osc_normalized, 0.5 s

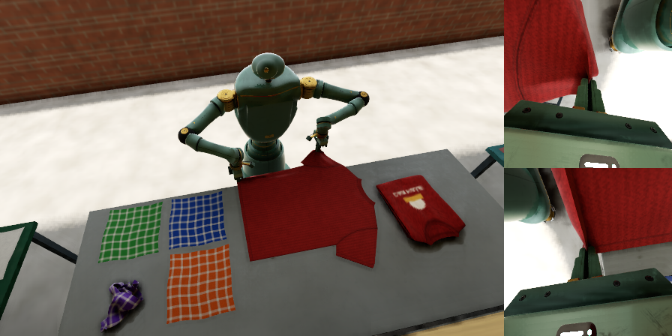R 469 -261 822, 0 -1 -100, 100 1 0, 4. L 359 256 825, -1 0 -100, -100 0 1, 4. Base. Camera 1296 -301 1955, -61 9 -78, 20 98 -4

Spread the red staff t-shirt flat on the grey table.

[0.011, 0.000, 0.040, 0.004, 0.039, 0.000, 0.97, 0.028, -0.001, 0.135, 0.004, 0.044, 0.001, 0.98, 0.000, 0.000, 0.000]
